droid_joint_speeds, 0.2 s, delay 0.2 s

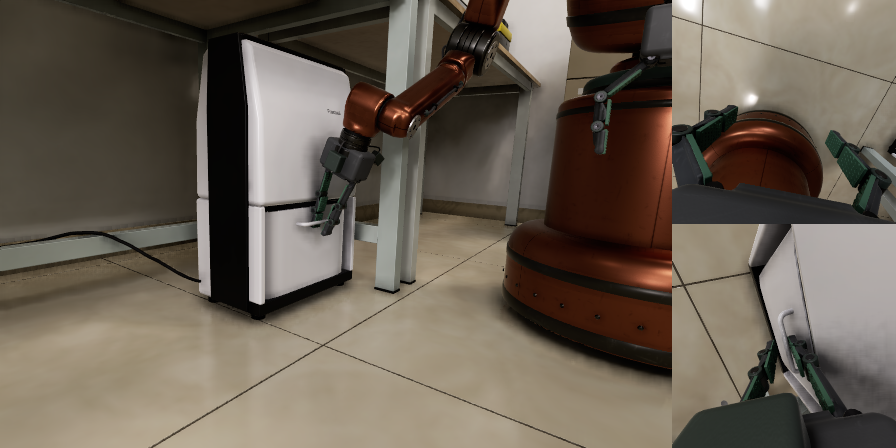R joints 1 21 0 80 -4 -63 7, 359 -578 191, 0 -40 -92, 1 -92 40, 27. L joints 5 -5 -48 108 -14 -102 45, 353 -9 351, 0 0 -100, 0 -100 0, 138. Torso joints 121. Camera 1029 -54 335, -80 -58 -17, -59 81 3

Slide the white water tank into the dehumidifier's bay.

[-0.13, -0.13, -0.07, 0.57, -0.15, -0.44, 0.04, 0.80, 0.00, 0.00, 0.00, 0.00, 0.00, 0.00, 0.00, 0.00, 0.000]
